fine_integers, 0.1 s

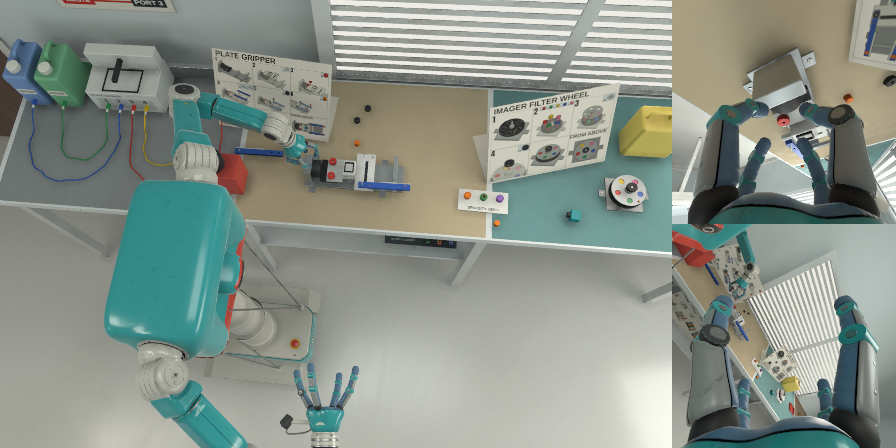R 419 -233 532, -10 99 -7, 92 12 37, 126, tips 0 -73 123, 72 0 123, 0 72 123, -72 0 123. L 245 486 134, 37 -1 -93, -32 94 -14, 49, tips 0 31 123, 31 0 123, 0 -31 124, -31 0 123. Base. Camera 528 -316 1814, -9 32 -94, 99 10 -6
41915,-23317,53205,-9598,-15753,-13645,12610,0,-7258,12321,7238,0,12328,0,7238,12328,-7237,0,12328,24473,48552,13378,-4834,27290,-1115,4900,0,3095,12340,3083,0,12282,0,-3145,12357,-3089,0,12301,0,0,0

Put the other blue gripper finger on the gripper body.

41926,-23310,53160,-9604,-15756,-13648,12610,0,-7253,12323,7235,0,12329,0,7235,12329,-7235,0,12329,18619,50333,11816,-8241,28269,-832,4941,0,3100,12338,3090,0,12276,0,-3136,12361,-3098,0,12296,4,1,1
